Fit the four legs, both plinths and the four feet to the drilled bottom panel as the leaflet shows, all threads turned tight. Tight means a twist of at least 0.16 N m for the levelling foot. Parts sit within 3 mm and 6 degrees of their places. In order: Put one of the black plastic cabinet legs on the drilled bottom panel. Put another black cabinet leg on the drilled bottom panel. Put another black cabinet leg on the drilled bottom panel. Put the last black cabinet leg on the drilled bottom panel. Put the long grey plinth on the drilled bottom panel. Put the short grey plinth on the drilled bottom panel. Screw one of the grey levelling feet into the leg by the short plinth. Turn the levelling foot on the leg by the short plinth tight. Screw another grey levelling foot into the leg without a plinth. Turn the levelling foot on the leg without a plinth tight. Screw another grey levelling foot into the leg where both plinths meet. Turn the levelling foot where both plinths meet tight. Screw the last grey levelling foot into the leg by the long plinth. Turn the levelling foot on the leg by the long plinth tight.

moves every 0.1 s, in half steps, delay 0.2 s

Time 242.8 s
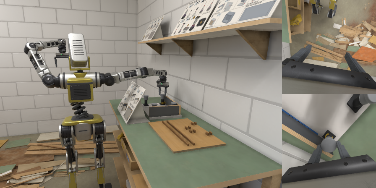C513 R555605698500600500411500546049e506544646 L323536675500600500404500471110e289497613

hold
R500500500501498498500
R500498500501490498500
R500498500500452500500
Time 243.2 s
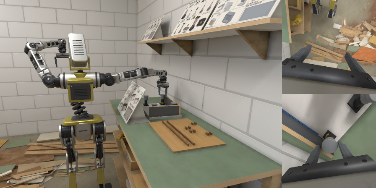C513 R556606698500600499411500546059e506544647 L323536675500600500404500471110e289497613

R500500500499412502500
R500500500498394499500
R499500502500390500500
R499500502499388502500
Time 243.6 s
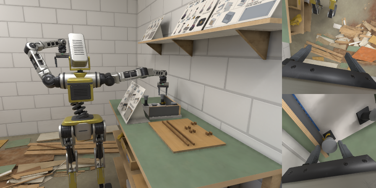C513 R556606698500600500400500502059e506544646 L323536675500600500404500471110e289497613

R500502500499388502500
R500500500500390500500
R501498498500390500500
R500498500498390499500
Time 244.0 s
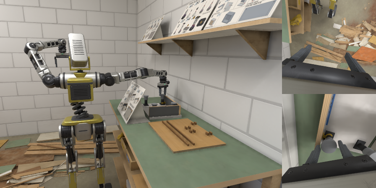C513 R556606698500600500440500420059e506545646 L323536675500600500404500471110e289497613

R500502500498390499500
R500500500500390500500
R502498501499390502500
R502500501499388502500
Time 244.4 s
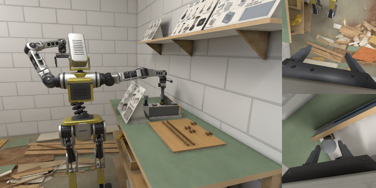C513 R556606698501600499510499401059e506545646 L323536675500600500404500471110e289497613

R500502500499388502500
R500500500500390500500
R500500500500390500500
R500500500500390500500
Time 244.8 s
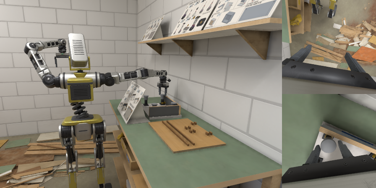C513 R556606698500600499581499442059e506546646 L323536675500600500404500471110e289497613

R500500500500390500500
R500500500499390502500
R500500500497388501500
R500500500498388499500
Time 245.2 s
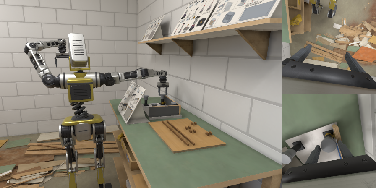C513 R556606698500600500595500532059e506547646 L323536674500600500404500471110e289497613

R500498500500398500495
R500500500499436502500
hold
R500502500500498500495
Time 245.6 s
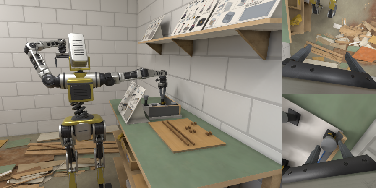C513 R556605698501600500554500584054e507546645 L323536674500600500404500471110e289497613

hold
R500498500500500500495
hold
R500500500500500500495
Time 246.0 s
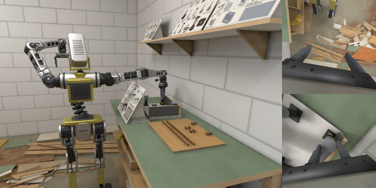C513 R556606698501600500551500586049e507547646 L323536674500600500404500471110e289497613

R498500499500508500500e502504496
R500498500500548500500
R500500500500590500500
R500500500503608499500
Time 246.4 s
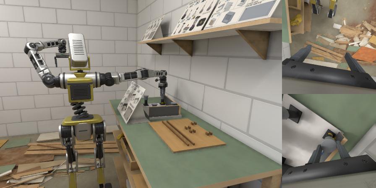C513 R556606698501600499557500582049e507548645 L323536675500600500404500471110e289497613

R500500500501610498500
R502500501501610498500
R502500501501610498500
R502500501502610496500
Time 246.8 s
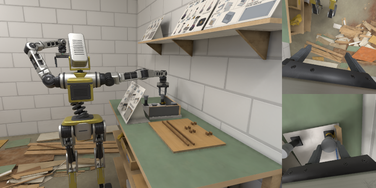C513 R555606698500600499599500516049e507547646 L323536674500600500404500471110e289496613

R504500502502612496500
R504500500499612497500
R504500500499610497500
R503500499499610497500
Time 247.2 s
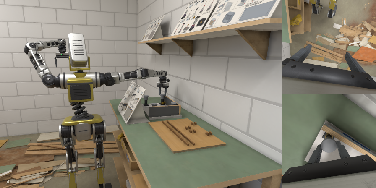C513 R555606698499600500570500429049e506547646 L323536675500600500404500471110e289497613

R503500499499612497500
R501500498499612497500
R501500498499610497500e502500496
R501502498499610497500
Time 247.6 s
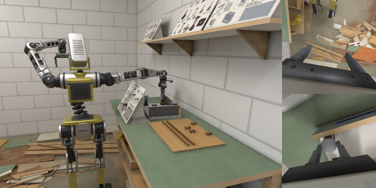C513 R556606699500600500504500400049e506546646 L323536675500600500404500471110e289497613

R501502498498610499500
R501502498500610500500
R501502498501612498500
R501502498501612498500
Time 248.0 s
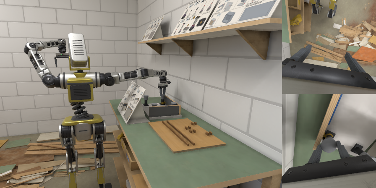C513 R556606698500600500428500431049e506546646 L323536675500600500404500471110e289496613

R503502499500610500500
R502502501498610499500
R502502501499604497500
R503502499499564497500
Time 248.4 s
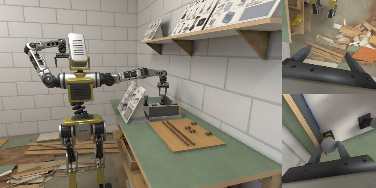C513 R556606698500600500400500508049e506545646 L323536675500600500404500471110e289497613

R503502499501522498500
hold
hold
R503502499499500497510
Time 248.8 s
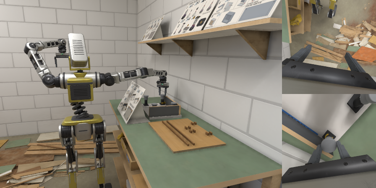C513 R555606698500600500411500546049e506544646 L323536675500600500404500471110e289496613

hold
hold
hold
R499498502500492500500
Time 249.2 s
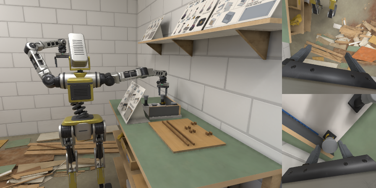C513 R556607698501600500411501546059e506544646 L323536675500600500404500471110e289497613

R500500500499452502500
R500502500497410501500
R500500500498392499500
R500498500500390500500
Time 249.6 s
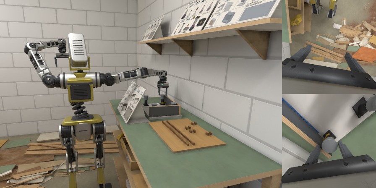C513 R556607698500600499403500522059e506545646 L323536675500600500404500471110e289496613

R500498500499390502500
R500502500497390501500
R500502500500390500500
R500498500500390500500
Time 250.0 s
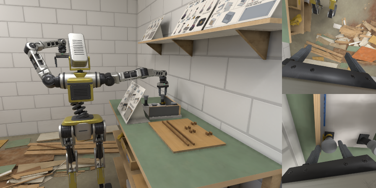C513 R556606698501600499418500442059e506545646 L323536674500600500404500471110e289496613

R500498500499390502500
R500500500497388501500
R501500503500388500500
R500500500500390500500
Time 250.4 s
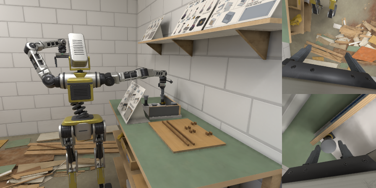C513 R556606698501600499489499401059e506546646 L323536675500600500404500471110e289496613

R500500500497390501500
R502500501497390501500
R500502500499390502500
R500500500499390502500
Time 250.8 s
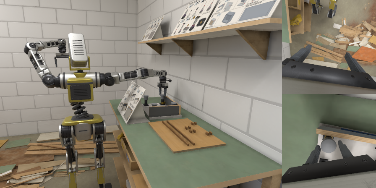C513 R556606698501600499567498426059e506546646 L323536674500600500404500471110e289496613

R500498500500388500500
R500500500500388500500
R500500500499390502500
R500500500497390501500
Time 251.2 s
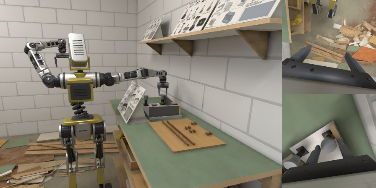C513 R556606698501600500600499502059e506546645 L323536675500600500404500471110e289496613

R500500500497390501500
R500500500499398502496
R500500500500436500500e504508497
R500500500500478500496
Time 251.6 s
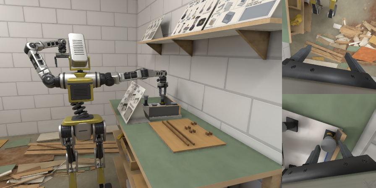C513 R556606698501600499559500581055e507547646 L323536675500600500404500471110e289496613

hold
R500500500500500500496
hold
R500500500500500500496
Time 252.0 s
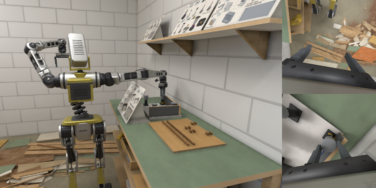C513 R556606698501600499551500586049e507548645 L323536675500600500404500471110e289497613

hold
R500500500500508500496
R500500500500548500500
R500500500501590498500
R500500500501608498500
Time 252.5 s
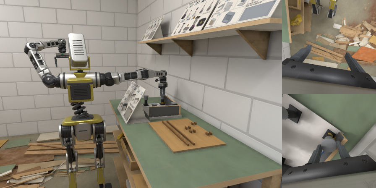C513 R556606698501600499557500582049e507548645 L323536675500600500404500471110e289497613

R500500500503610499500
R502500501503610499500
R502500501501610498500
R502500501501610498500
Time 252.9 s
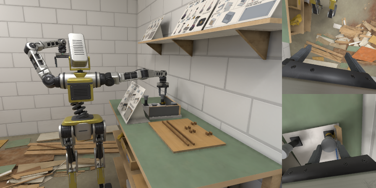C513 R555606698500600499599500516049e507547645 L323536675500600500404500471110e289497613

R502500501502612496500
R504500500500612496500
R504500500499610497505
R503502499501610498500
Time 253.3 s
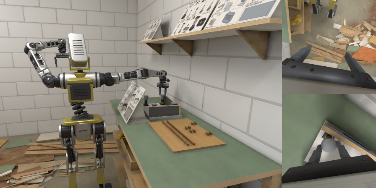C513 R555606698500600500577500437049e507547645 L323536675500600500404500471110e289497613

R501502498499612497500
R501502498498612499500
R501502498500610500500
R501502498501610498500
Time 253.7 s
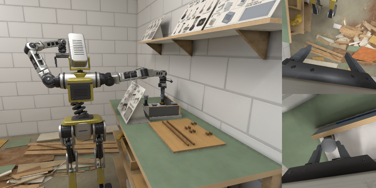C513 R556606698501600500504500400049e506546646 L323536674500600500404500471110e289497613

R501502498501610498500
R503502499501612498500
R503502499501612498500e501502498
R503502499501610498500
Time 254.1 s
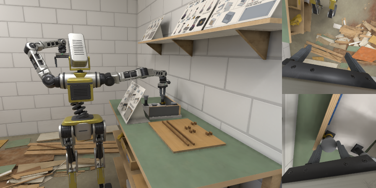C513 R555606698501600500428500431049e506545646 L323536675500600500404500471110e289497613

R502502501501612498500
R504502502501614498500
R502502501501606498505
R502502501500570500500
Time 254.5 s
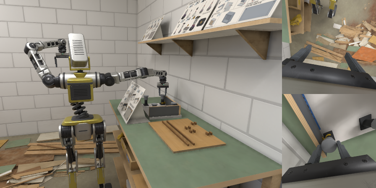C513 R556607698501600499400501506050e506545646 L323536674500600500404500471110e289497613

hold
hold
R502502501503504499500
hold
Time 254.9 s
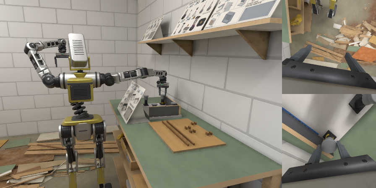C513 R556607698501600499410501544049e506545647 L323536674500600500404500471110e289497613

R500502500500504500500
hold
hold
R502500501500504500511
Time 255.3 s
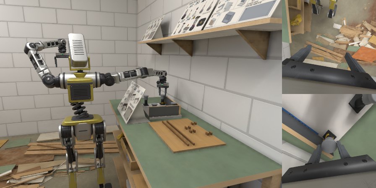C513 R556607698501600499410501544049e506544646 L323536675500600500404500471110e289497613

hold
R500496500
R497468501
R497436501501500503530
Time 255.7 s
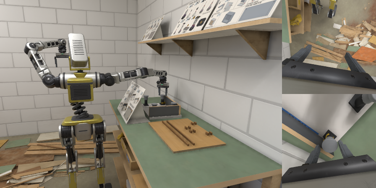C513 R556607698501600499411501545060e506544646 L323536675500600500404500471110e289497613

R498406499
R501394498
R500408500
R497436501
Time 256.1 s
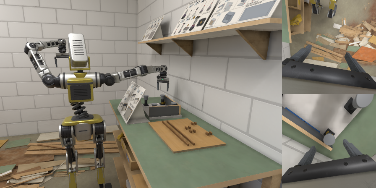C513 R556591698500600500411500546090e505540647 L323536675500600500404500471110e289497613

R500468500
hold
hold
hold
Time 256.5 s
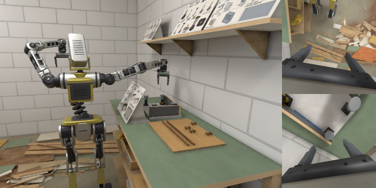C513 R556579698500600500411500545090e502535652 L323536675500600500404500471110e289497613

hold
hold
hold
hold
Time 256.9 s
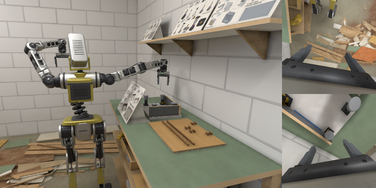C513 R556579698500600500411500546090e502535652 L323536675500600500404500471110e289497613

hold
hold
hold
hold
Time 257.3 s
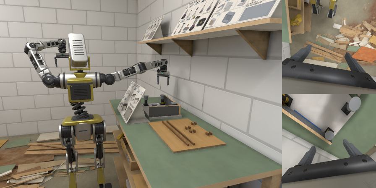C513 R556579698500600500411500546090e502535652 L323536675500600500404500471110e289497613

done
